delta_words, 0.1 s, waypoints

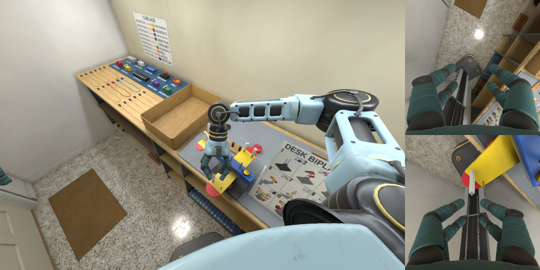R 47 482 218, -3 85 -52, 100 2 -1, 26, tips 19 -21 131, 19 21 131, -19 21 131, -19 -20 131. L -441 287 85, 0 100 0, 27 0 96, 56, tips 19 36 131, 19 -36 131, -19 -36 131, -19 36 131. Base. Head -21 50. Camera 701, 0 77 64, 100 0 0

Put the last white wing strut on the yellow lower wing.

R up 12 tipnear 1 open 1t500500501i500501500m500500500r500500500 L right 1 tipaway 0 open 1t500501500i500500500m500500500r500501500 B500500500
